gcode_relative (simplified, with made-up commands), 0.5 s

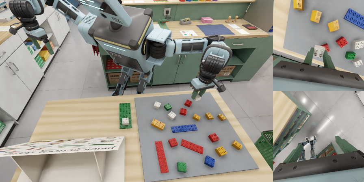R 434 -313 220, 0 0 -100, 0 -100 0, 110. L 217 556 77, 0 0 -100, 71 -70 0, 30. Base. Camera 789 495 625, -60 -33 -73, -49 87 0

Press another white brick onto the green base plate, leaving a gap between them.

T2 G91 G1 X60.1 Y-94.0 Z-1.7 A-0.1 B0.1 C-3.2 S1.4
